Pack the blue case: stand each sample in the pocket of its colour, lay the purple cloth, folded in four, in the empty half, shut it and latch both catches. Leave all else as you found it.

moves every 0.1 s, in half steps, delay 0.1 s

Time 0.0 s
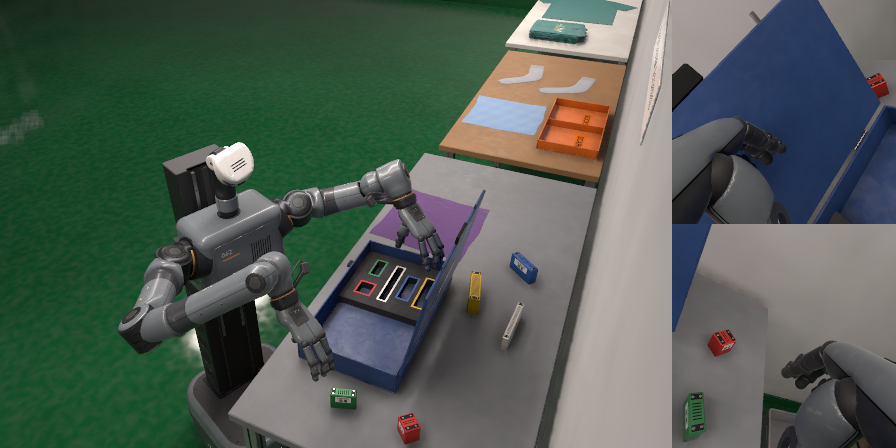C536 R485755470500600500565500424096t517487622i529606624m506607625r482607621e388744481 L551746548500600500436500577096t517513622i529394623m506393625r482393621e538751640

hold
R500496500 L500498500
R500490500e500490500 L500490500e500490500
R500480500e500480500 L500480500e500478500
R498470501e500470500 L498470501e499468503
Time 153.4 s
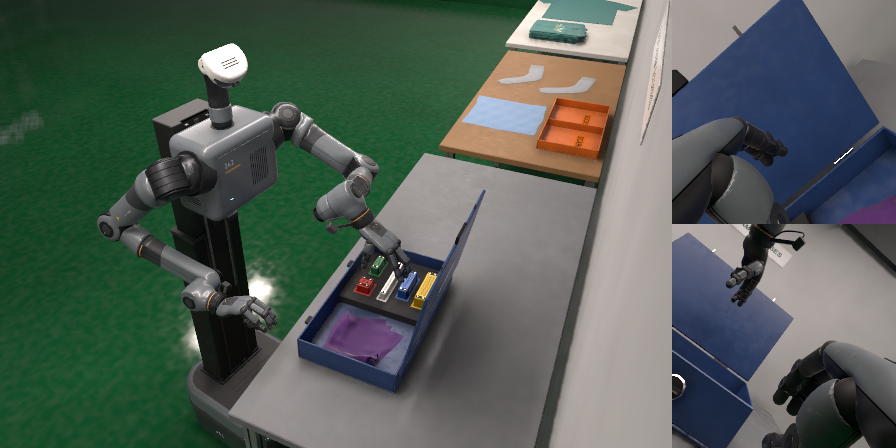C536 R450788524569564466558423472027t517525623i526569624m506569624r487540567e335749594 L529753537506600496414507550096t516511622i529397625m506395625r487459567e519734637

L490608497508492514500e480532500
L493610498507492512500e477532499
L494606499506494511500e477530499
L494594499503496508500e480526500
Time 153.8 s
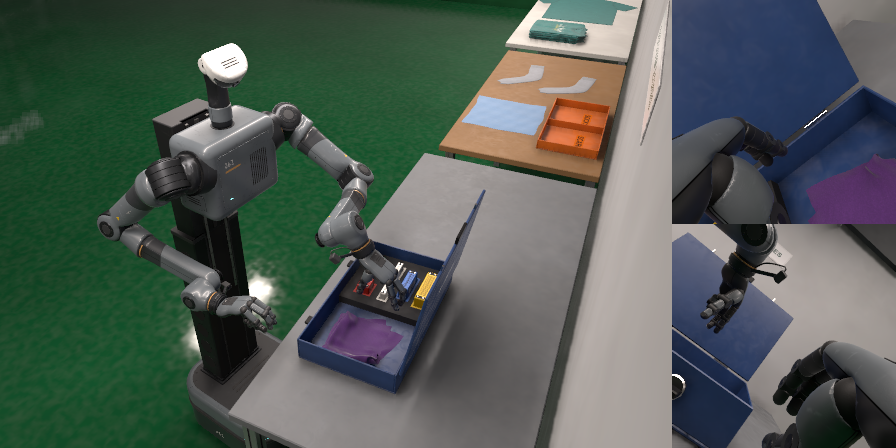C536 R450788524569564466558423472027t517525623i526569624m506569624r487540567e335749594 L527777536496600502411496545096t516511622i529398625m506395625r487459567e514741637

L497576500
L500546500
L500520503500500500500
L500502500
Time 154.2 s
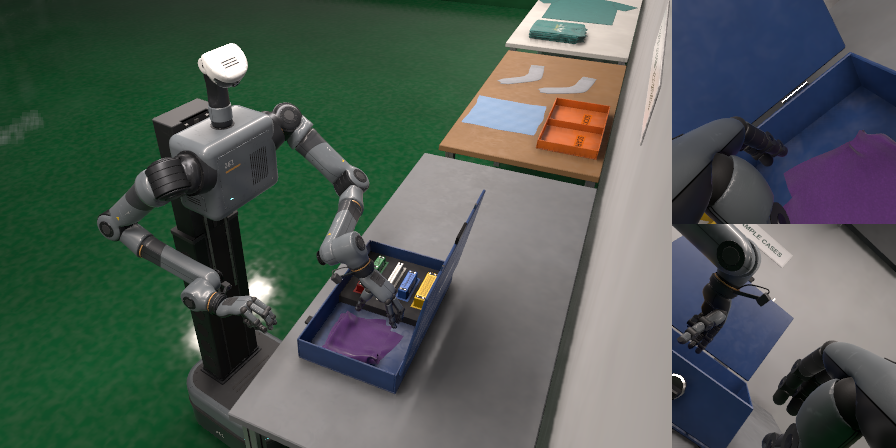C536 R450789524569564466558423472027t517525623i526569624m506569624r487540567e335749594 L526791536494600503410493544096t516511622i529398625m506395625r487459567e511745637

hold
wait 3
L501498502
hold
hold
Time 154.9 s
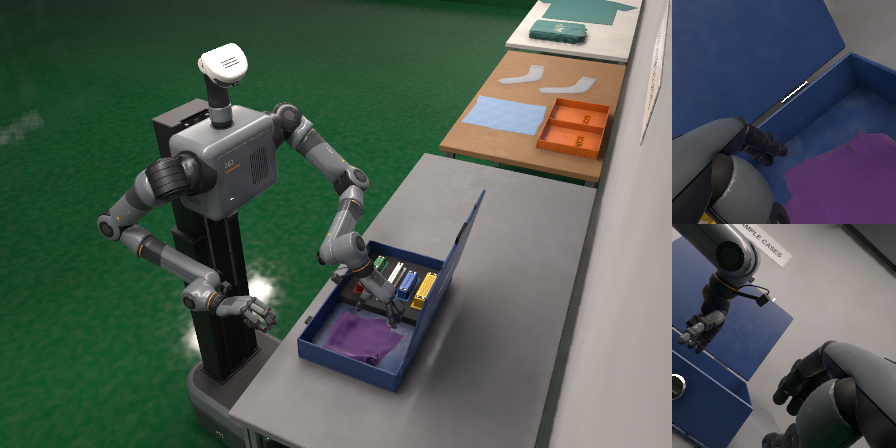C536 R450788524569564466558423472027t517525623i526569624m506569624r487540567e335749594 L526790536494600503410493544096t516511622i529398625m506395625r487459567e511745637

hold
L501516502
L503534500
L502548503
L502550503
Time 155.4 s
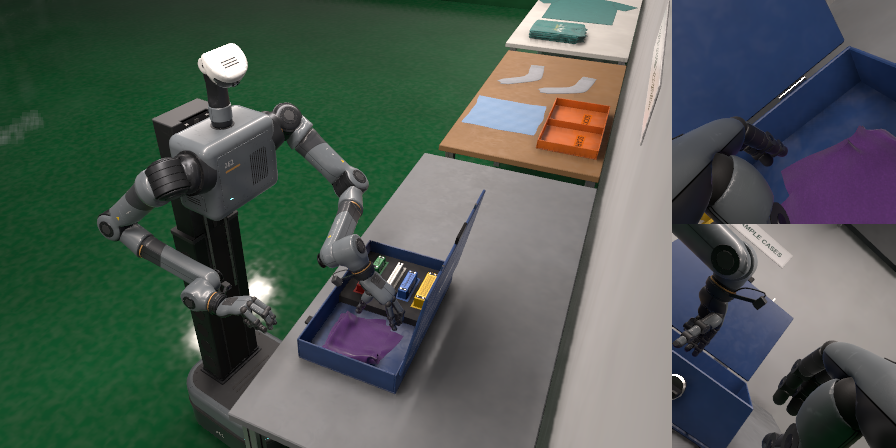C536 R450788524569564466558423472027t517525623i526569624m506569624r487540567e335749594 L527794536494600503410493544096t516511622i529398625m506395625r487459567e510746638

L501542502
L500530500
L498524501
L501522502
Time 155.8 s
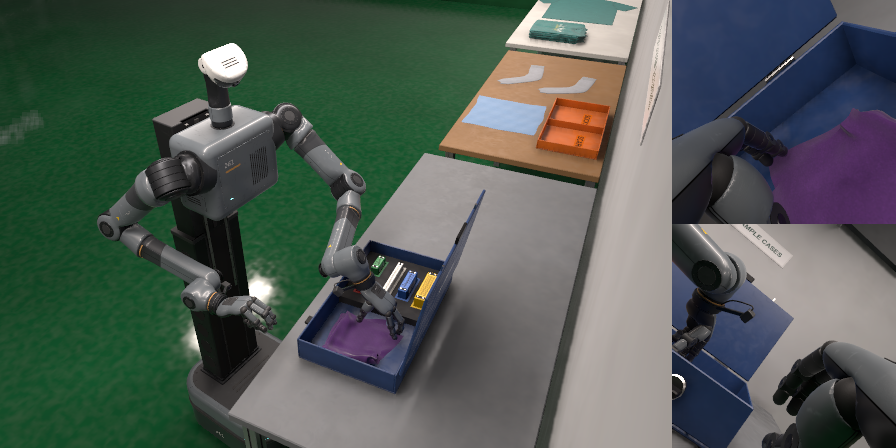C536 R450788524569564466558423472027t517525623i526569624m506569624r487540567e335749594 L527803537494600503410493544096t516511622i529398625m506395625r487459567e508749638

L500512500
hold
hold
hold
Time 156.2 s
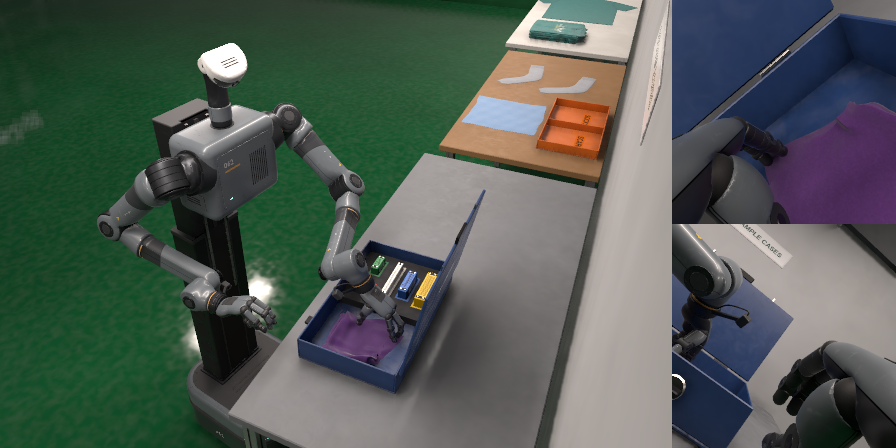C536 R450788524569564466558423472027t517525623i526569624m506569624r487540567e335749594 L527805537494600503410494544096t516511622i529398625m506395625r487459567e507749638

L495504506
L487502512e506502511
L484502515e505502514
L484502515m500502500
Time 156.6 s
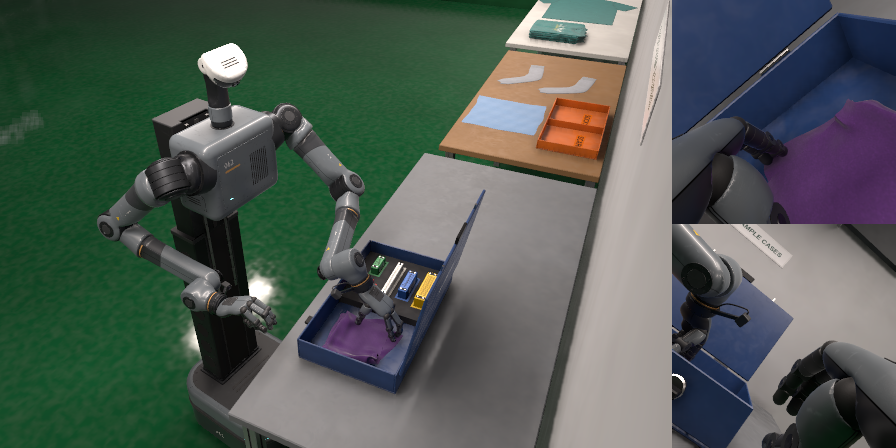C536 R450789524569564466558423472027t517525623i526569624m506569624r487540567e335749594 L526805538495600503410494544096t516511622i529398625m506393624r487459567e507750639

L482502516
L482500516m500502500
L484500515m500502500
L486500511
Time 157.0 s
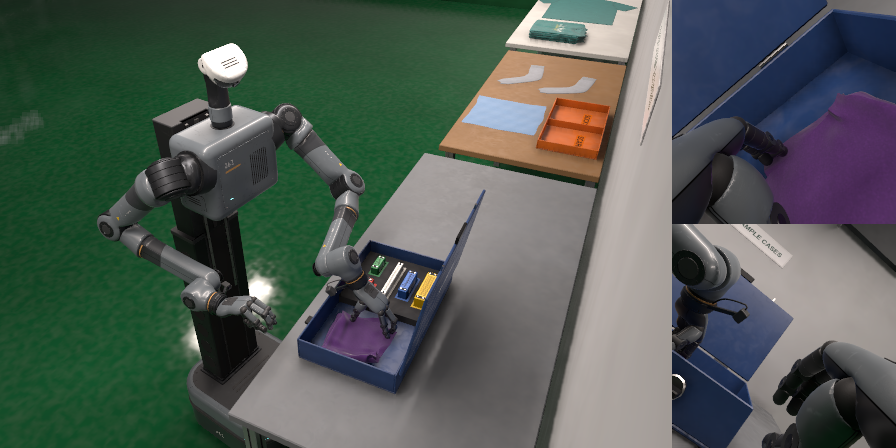C536 R450788524569564466558423472027t517525623i526569624m506569624r487540567e335749594 L522805541494600503410494544096t516511622i529397625m506394624r487459567e507751642

L490500507
L497496502
L500478500m500500501
L500456497m500499500
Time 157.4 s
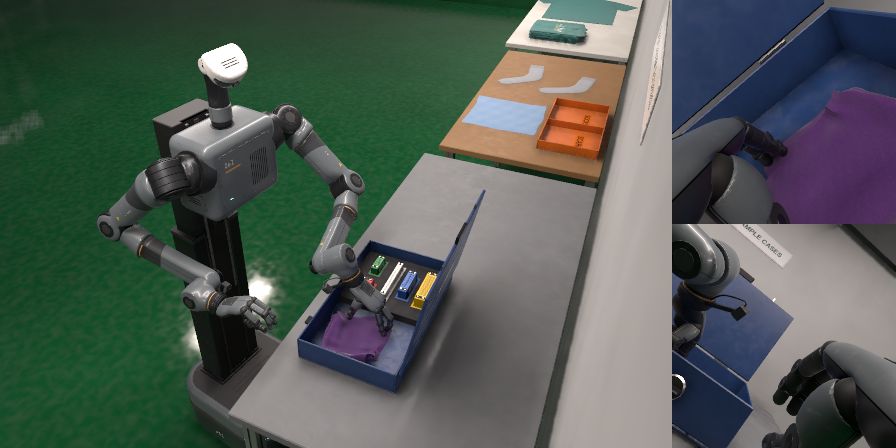C536 R450788524569564466558423472027t517525623i526569624m506569624r487540567e335749594 L520805543494600503410493544096t516511622i529397625m506396624r487459567e507752643

L500440497m500499500
L503432498e518480494
L503436498e517478492
L500448497e511484492
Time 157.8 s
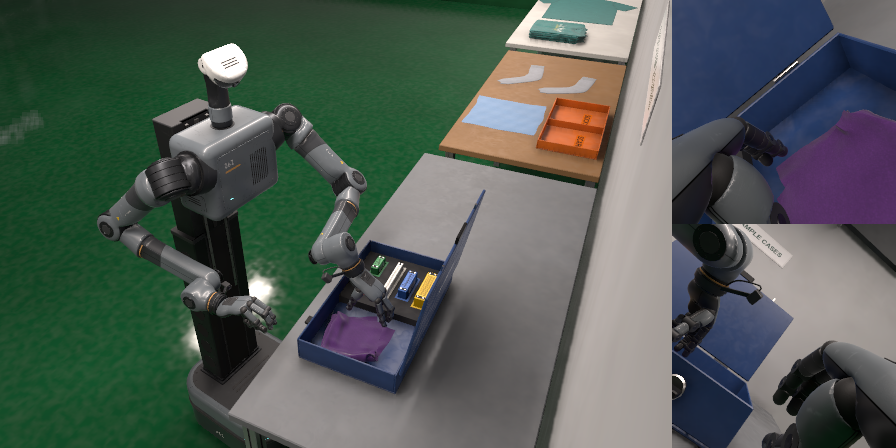C536 R450788524569564466558423472027t517525623i526569624m506569624r487540567e335749594 L520793542494600503410493544096t516511622i529398625m506395624r487459567e510749643

L499472498
L500490500
hold
hold
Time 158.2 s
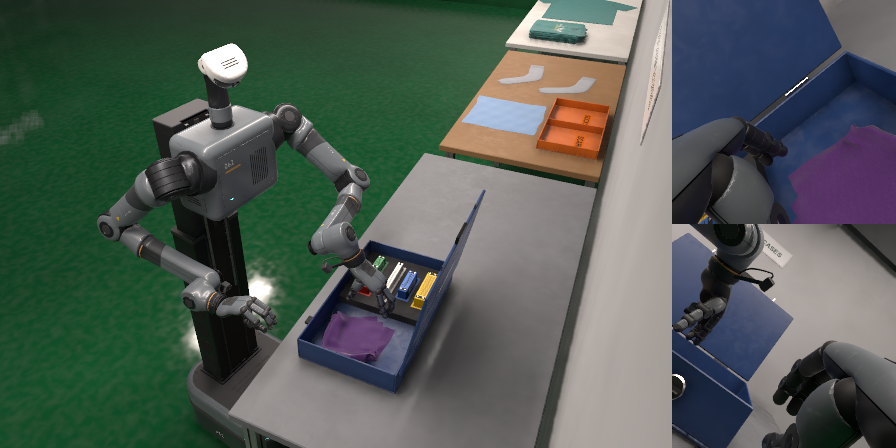C536 R450788524569564466558423472027t517525623i526569624m506569624r487540567e335749594 L520786542494600503410493544096t516511622i529398625m506395624r487459567e511747642

hold
hold
L500502500
hold
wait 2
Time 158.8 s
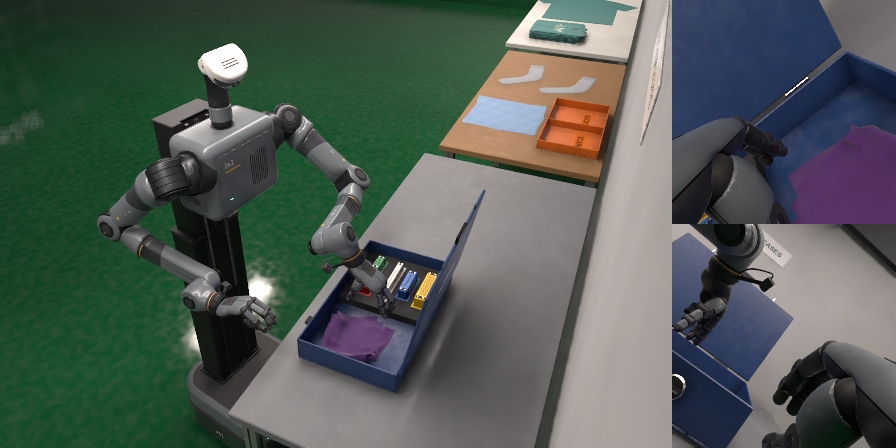C536 R450788524569564466558423472027t517525623i526569624m506569624r487540567e335749594 L520786542494600503410493544096t516511622i529398625m506395624r487459567e511747642

L503504500500506500500t500490501i500504500m500506500
L506510501499512498500t500485501i499510500m500512500
L510514503499516498500t500486501i499510500m500512500
L511516504499518498500t500489500m500512500
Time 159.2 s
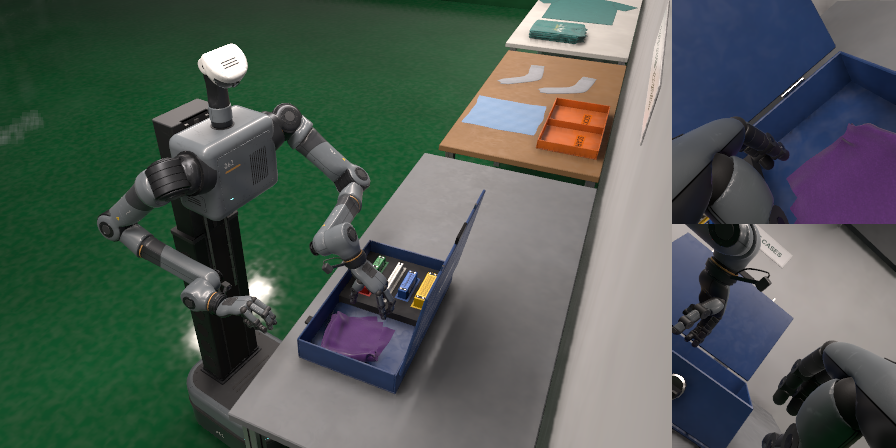C536 R450788524569564466558423472027t517525623i526569624m506569624r487540567e335749594 L521788542495600503413494549079t517500624i528406626m506403624r487459567e512747643

L512516503498518497500t500495500i499506499m500512500
L512516503498518497500t500494500i499508499m500505500
L512516503499520498500i500503500m500505500
L512516503497520500500i500504500
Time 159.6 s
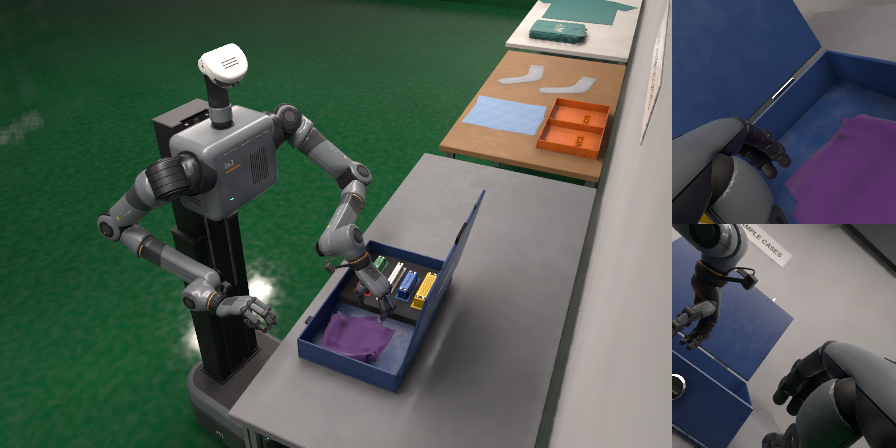C536 R450788524569564466558423472027t517525623i526569624m506569624r487540567e335749594 L524791543497600502421496561060t517491624i527415625m506415624r487459567e513747647

L512516503496520498500t500494500m500504500r500500499
L511516504498520497500t500499500i500501500m500501500r500501500
L511516504499518498500t500496500i500502500m500503500r500500499
L511516502499518498500t500502500i500501500m500499500r500500501
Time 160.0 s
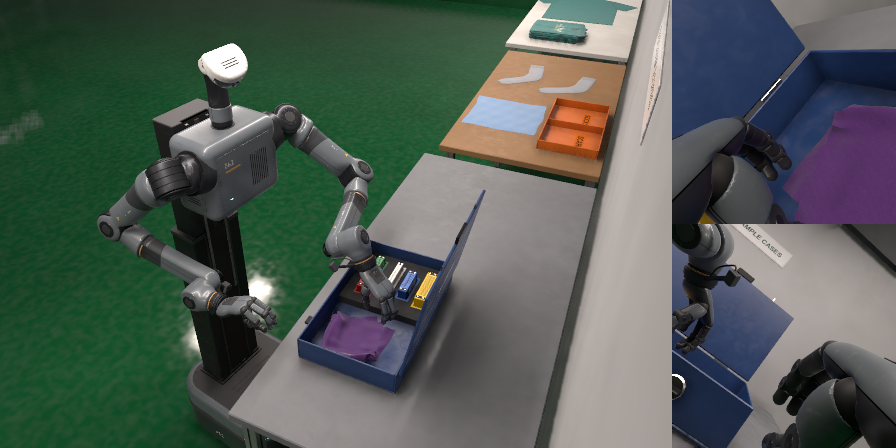C536 R450788524569564466558423472027t517525623i526569624m506569624r487540567e335749594 L526795543499600501431498572054t517487624i527416625m506418625r487460567e515746651

L511516502498518497500i500501500
L510516503496516498500
L508520504497514500500
L507522502500512500500
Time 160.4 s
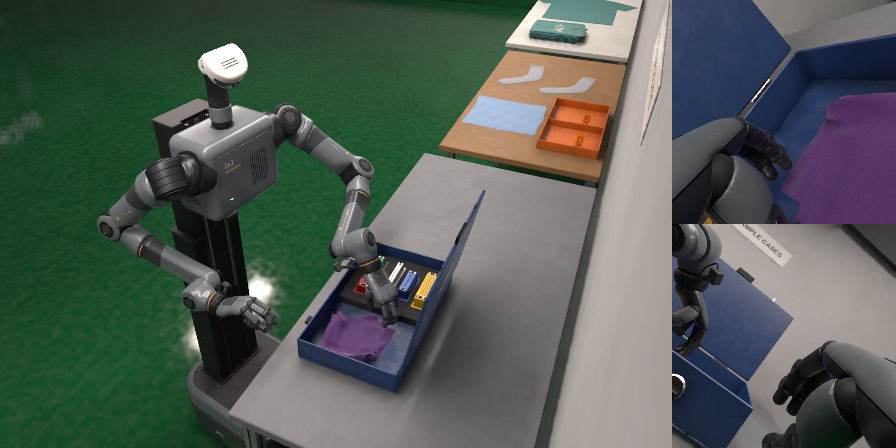C536 R450788524569564466558423472027t517525623i526569624m506569624r487540567e335749594 L529798544500600499441501580055t517489624i527417625m506417624r487460567e515745654

L503526500r500500499
L502530499e497504500
L500530500e496504498
L500524500
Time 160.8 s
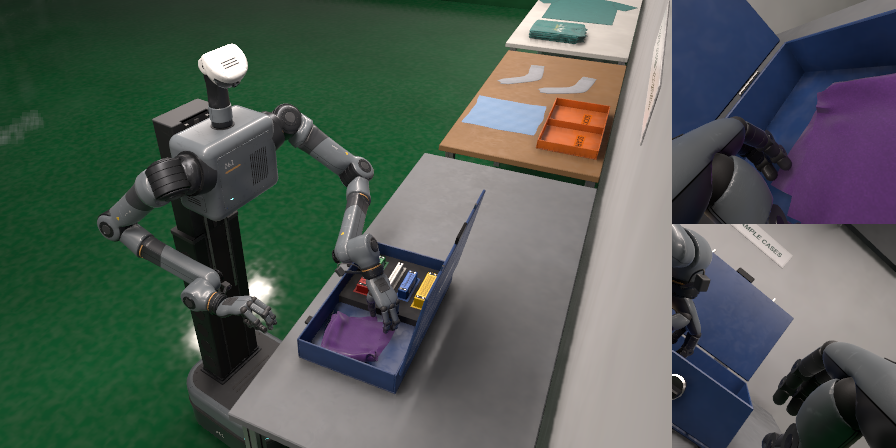C536 R450789524569564466558423472027t517525623i526569624m506569624r487540567e335749594 L529805544500600500444500583055t517489624i527417625m506417624r487460567e515746655

L500516500
L500510503500500500500i500499500
hold
hold
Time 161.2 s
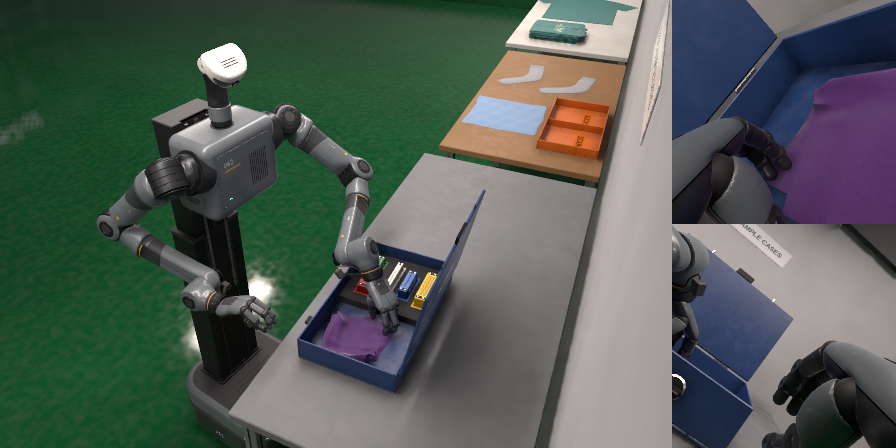C536 R450788524569564466558423472027t517525623i526569624m506569624r487540567e335749594 L529806544500600499444501583056t516489624i527417625m506417624r487460566e515746654

Lt501497500i500503500m500503500
Lt501492500i499508500m500508500
Lt501488500i499512500m500512500
Li499512500m500512500
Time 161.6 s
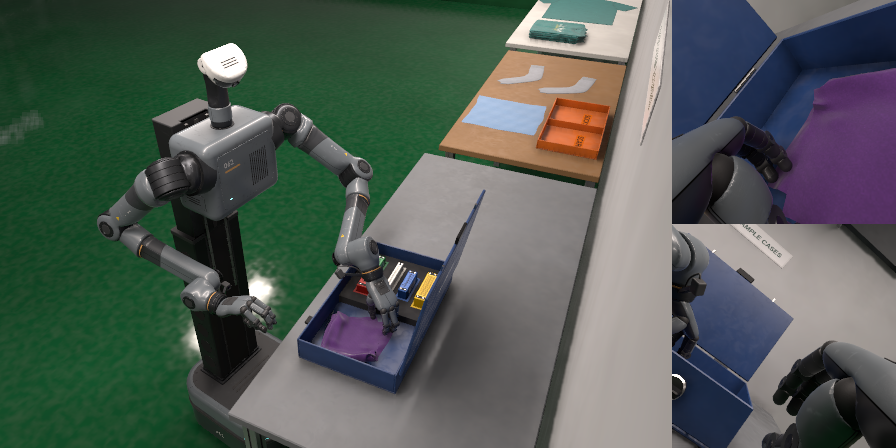C536 R450788524569564466558423472027t517525623i526569624m506569624r487540567e335749594 L529806544500600499444501583049t516487624i526421625m506422625r487460566e515746654

Lt500489500i499506500m500505500
Lt500496500i500505500m500504500
Lt500496500
Lt501499500i500501500m500501500
Lt502485497i499507498m500507498r500500499
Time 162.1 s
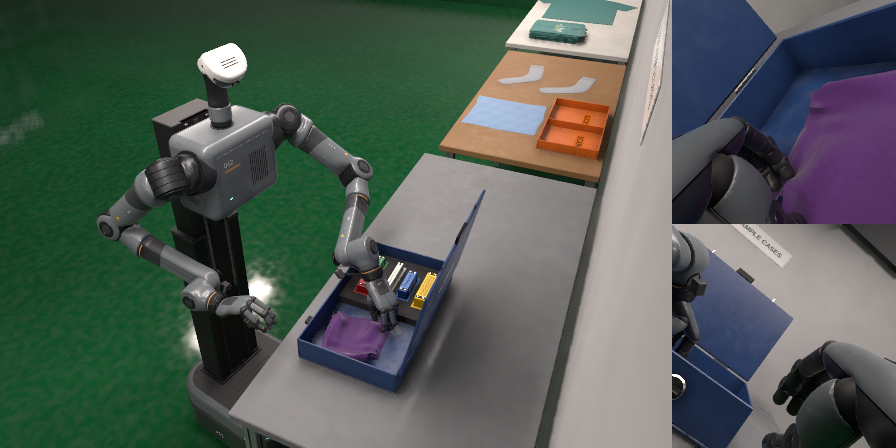C536 R450788524569564466558423472027t517525623i526569624m506569624r487540567e335749594 L529806544500600499444501583031t516479624i526431625m506432625r487460566e515746654

Lt503473492i499513496m500512495r500500497
Li499513497
Lt501489497i499506499m500505499r500500497
Lt500502502i500501501m500500502r500500497
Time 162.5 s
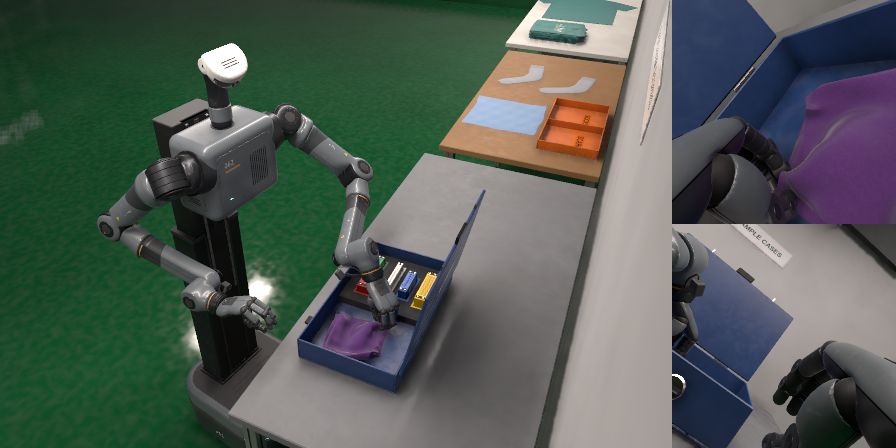C536 R450788524569564466558423472027t517525623i526569624m506569624r487540567e335749594 L529806544500600499444501583000t518458619i525441622m506442621r487459564e515747655

Lt499505502i500500501m500499502
Lt499505502r500500497
Lt499505502i500500501m500499501
L500498503t500504501i500499501r500499498
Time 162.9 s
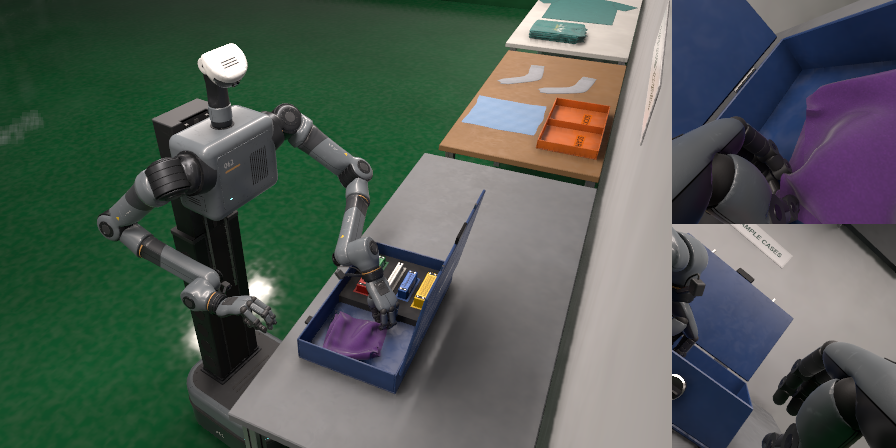C536 R450788524569564466558423472027t517525623i526569624m506569624r487540567e335749594 L529806544501600499444501583005t517463621i525442623m506441623r487459560e514747655

L500484503t500504501i500498501m500499501r500499500
L498468501500498500500t500504501i500497501m500498501
L496456498500494500500t500508501i501492501m500493501r500500503
L489450498500488500500t500512501i501487501m500487501r500501505
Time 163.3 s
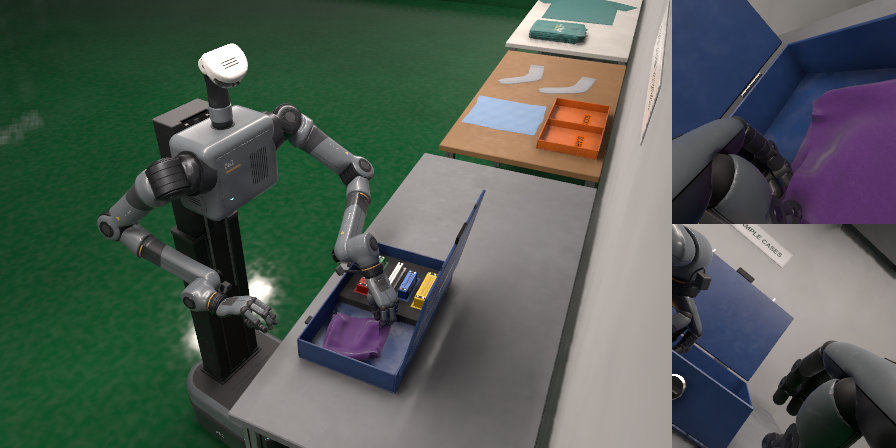C536 R450788524569564466558423472027t517525623i526569624m506569624r487540567e335749594 L529802544500600499443501582012t517468623i525439624m506439624r487459560e515746655

L482448496500478500500t500513501i501487501m500487501r500500506
L478448494500472500500i501491500m500491500r500501505
L477450492501470502500e499496471
L480454493503474500500
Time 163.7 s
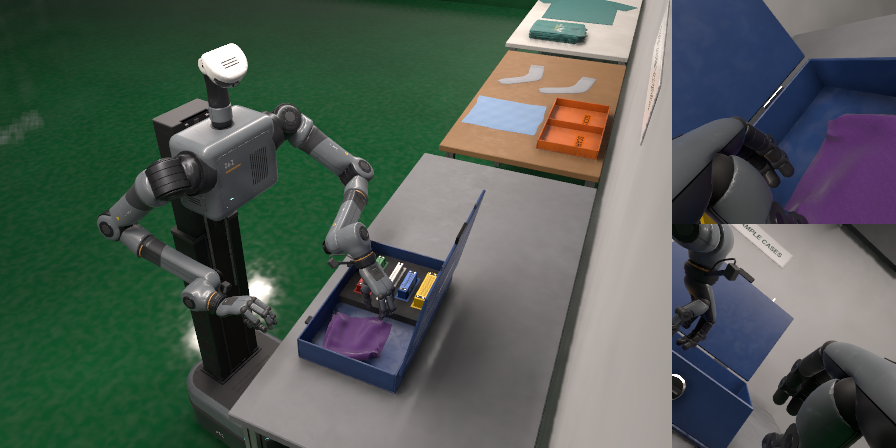C536 R450788524569564466558423472027t517525623i526569624m506569624r487540567e335749594 L525791543500600499430501571039t517481624i526425625m506426625r487460566e515746653

L482464496502480499500
L489478498500488500500
hold
L500498500
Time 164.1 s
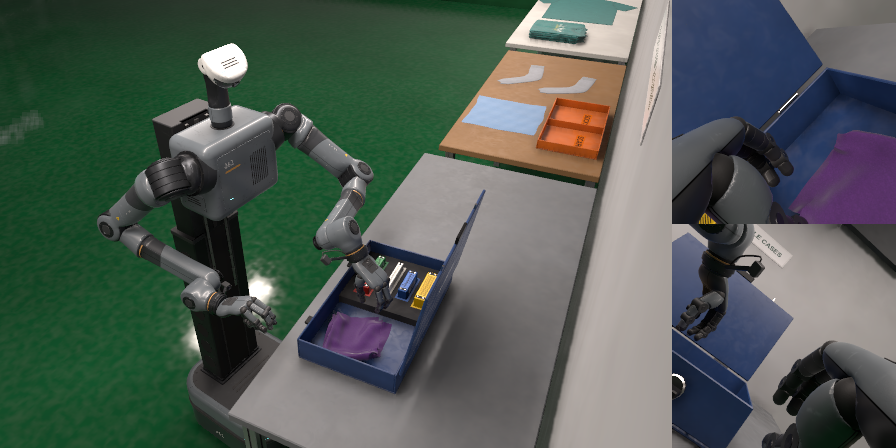C536 R450788524569564466558423472027t517525623i526569624m506569624r487540567e335749594 L522784542500600500421500562040t517482624i526425625m506425624r487460567e515745648

hold
hold
L503478500499500498500
L507450500498498497500
L513422500496498495500
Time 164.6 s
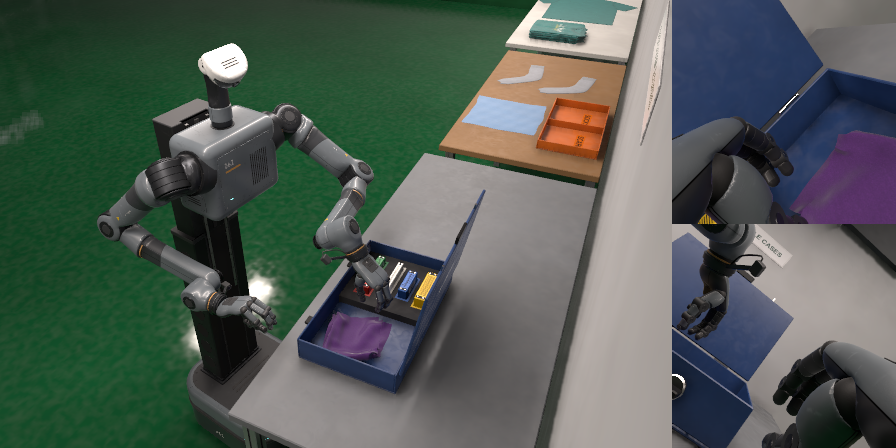C536 R450788524569564466558423472027t517525623i526569624m506569624r487540567e335749594 L522782542500600499422501562040t517482624i526425625m506425624r487460567e515745648

L516408498496500495500
L518398497496500495500e522462489
L519396498495500494500e523458488
L523400498495498494500
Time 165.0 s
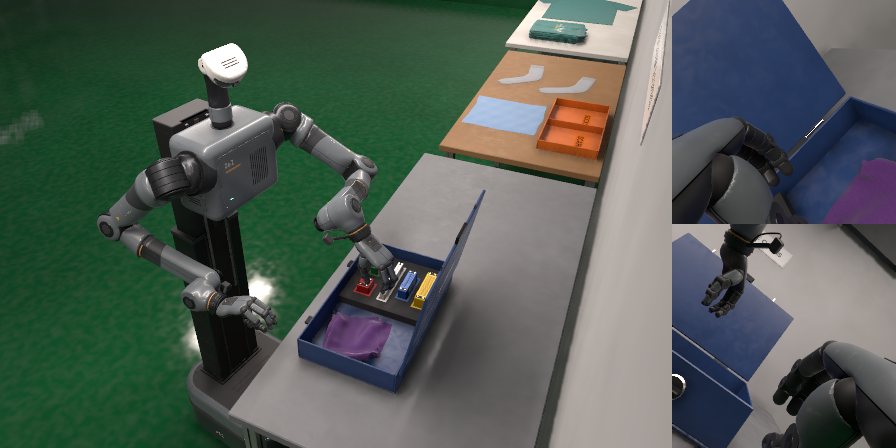C536 R450788524569564466558423472027t517525623i526569624m506569624r487540567e335749594 L526763542504600496421505561040t517482624i526425625m506425624r487460567e519739646

L528402497496498491500
L532402496496498491500
L538404494493496490500
L545406494492494489500e515454486
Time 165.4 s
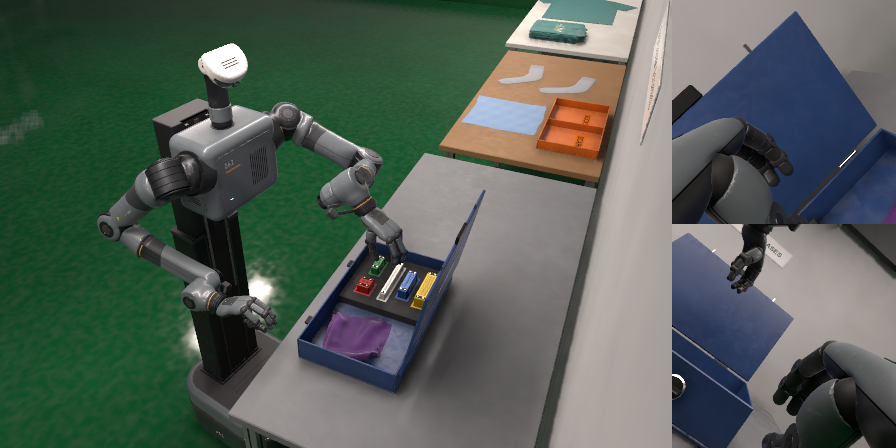C536 R450788524569564466558423472027t517525623i526569624m506569624r487540567e335749594 L532741541510599493421513560040t517482624i526425625m506425624r487460567e522730643

L552412493492492489500e516452491
L561420492490492487500
L567426490492490486500
L573432488491488484500
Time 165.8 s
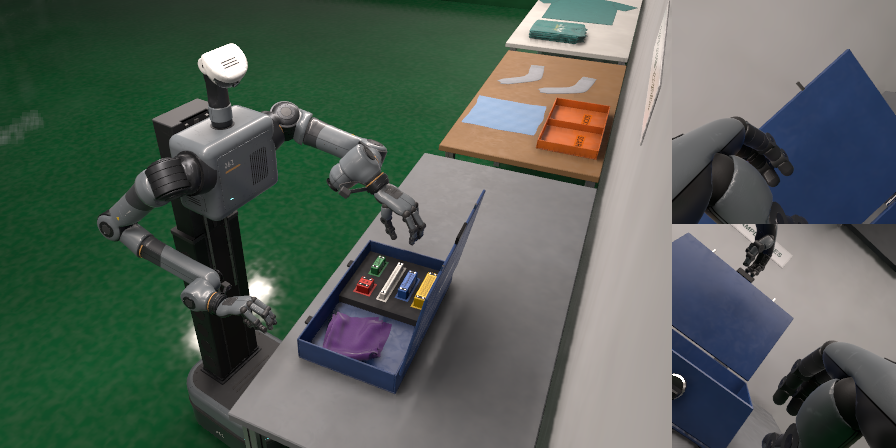C536 R450789524569564466558423472027t517525623i526569624m506569624r487540567e335749594 L542724540518598488420522555040t517482624i526425625m506425624r487460567e525721641

L578436487490486483500
L580442488490486483500
L578448487488488484500
L565476487492492489500
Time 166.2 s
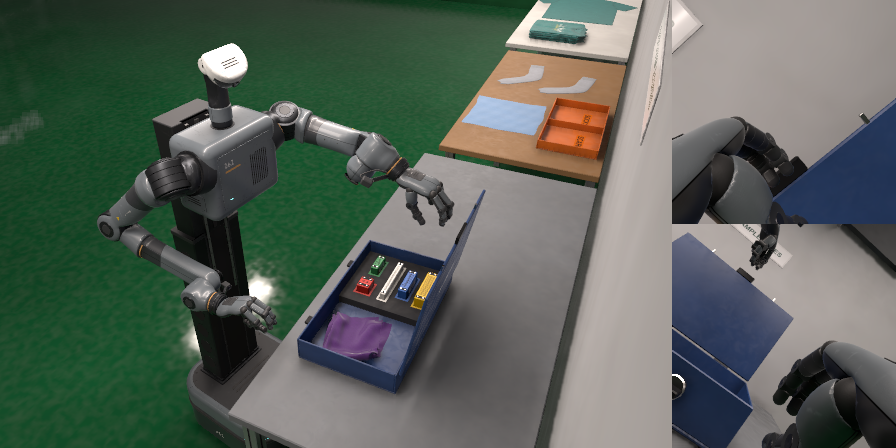C536 R450788524569564466558423472027t517525623i526569624m506569624r487540567e335749594 L561708537532593484418536545040t517482624i526425625m506425624r487460567e526713637

L545502487495496494500
L523508491
hold
hold
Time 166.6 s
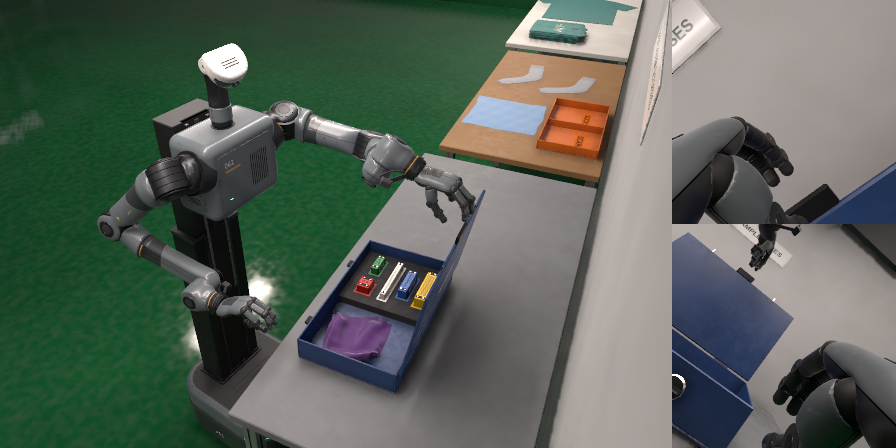C536 R450789524569564466558423472027t517525623i526569624m506569624r487540567e335749594 L572705534537591482418542540040t517482624i526425625m506425624r487460567e526711635

hold
hold
hold
L506516498t500494500i500505500m500505500
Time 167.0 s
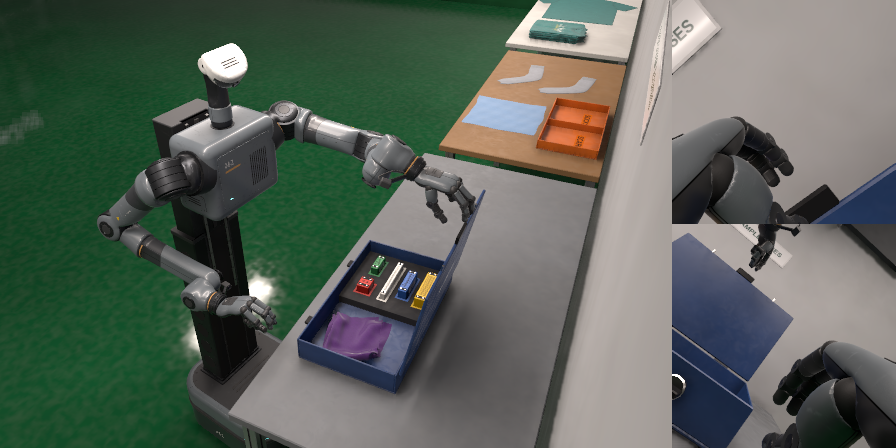C536 R450788524569564466558423472027t517525623i526569624m506569624r487540567e335749594 L572705534538591481419542540040t517482624i526425625m506425624r487460567e526711635

L510528497e502506509
L513536498i500505500m500505500
L515534496t500497500i500501500m500501500
L512534496t500493498i500503499m500502499r500500498
